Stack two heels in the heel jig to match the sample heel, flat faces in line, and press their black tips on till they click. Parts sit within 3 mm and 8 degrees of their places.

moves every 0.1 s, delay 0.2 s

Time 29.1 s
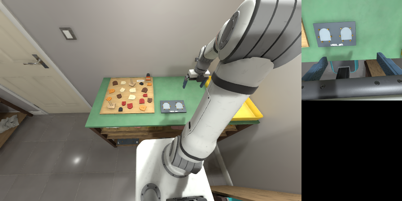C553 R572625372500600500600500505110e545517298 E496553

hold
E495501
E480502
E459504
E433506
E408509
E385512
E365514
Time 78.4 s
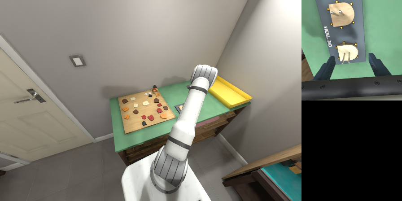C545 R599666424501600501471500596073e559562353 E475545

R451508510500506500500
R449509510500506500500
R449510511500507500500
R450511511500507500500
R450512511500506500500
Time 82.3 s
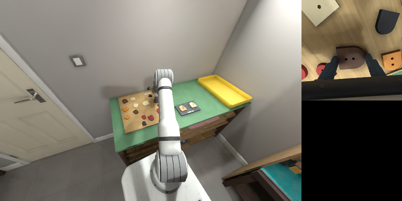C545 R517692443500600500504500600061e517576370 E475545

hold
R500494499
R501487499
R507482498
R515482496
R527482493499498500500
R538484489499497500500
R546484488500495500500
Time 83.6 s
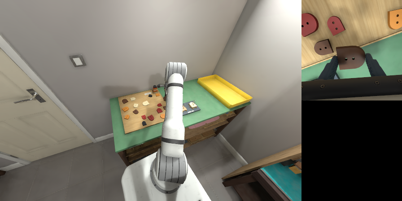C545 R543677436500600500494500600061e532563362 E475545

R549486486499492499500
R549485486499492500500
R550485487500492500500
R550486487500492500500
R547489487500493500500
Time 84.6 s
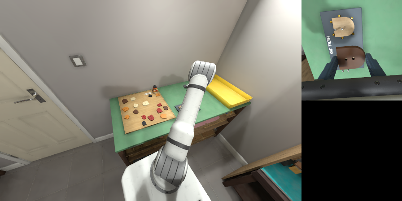C545 R594664421500600500467500594061e556558351 E475545

R505501498
hold
hold
R500500500
R501500501
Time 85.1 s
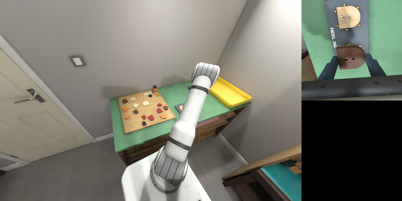C545 R600665419500600500467500594061e559559350 E475545

R505500502
R509500503
R512502504
R512504505
R511505504
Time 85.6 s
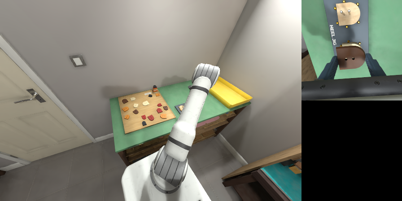C545 R602665420500600500467500594061e561561350 E475545

R508505502500499500500
R504506501
R501506501
R500506500
R500505500
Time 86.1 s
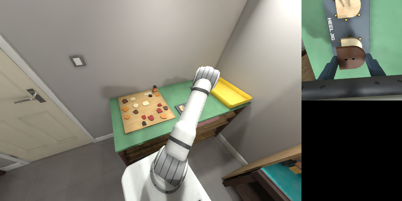C545 R606668422500600500466500594061e563565352 E475545

R500505500
R500504500
R500503500
hold
hold
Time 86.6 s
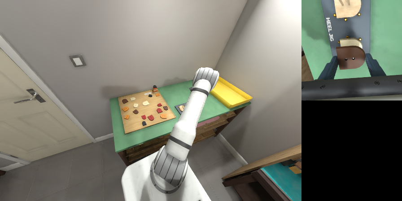C545 R606671422500600500466500594061e564567353 E475545

hold
R500507500
R500516500
R500521500
R500520499
R500519499
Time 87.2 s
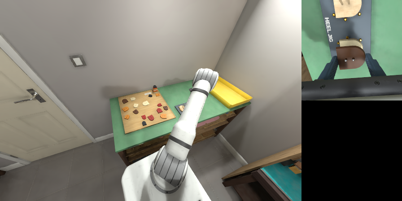C545 R607674422500600500466500594061e564569354 E475545

R500519500
R500514500
R500506500
hold
hold
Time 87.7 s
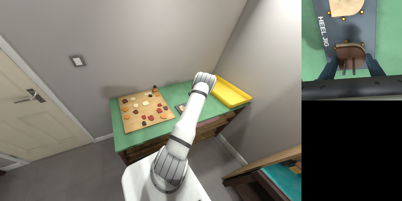C545 R606684422500600500466500594061e566574356 E475545

R500500500
hold
R500500500500500500512
hold
hold
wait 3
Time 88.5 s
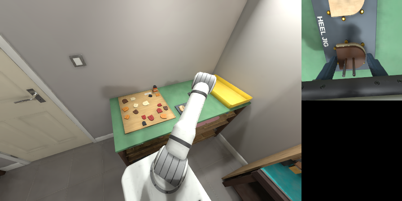C545 R606685422500600500466500594071e566574356 E475545

R500499500
R500493500
R499484500
R495474498500502500500
R490468496500505500500
R481468491500513500500
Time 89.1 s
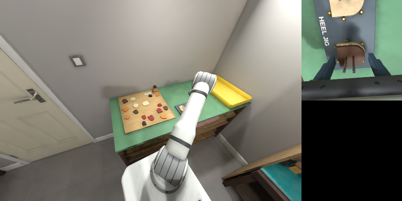C545 R606682422500600500466500594073e565572355 E475545

R472473488500521500497
R465481486500528500500
R461488484500532500500
R459494483500533501500
R459497482500533501500
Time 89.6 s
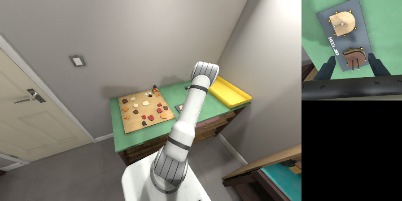C545 R595667417501600500496500600070e557557349 E475545

R459500483499534501500
R459502483499534501500
R458505483500534500500
R459507483500534500500
R460510483500534501500
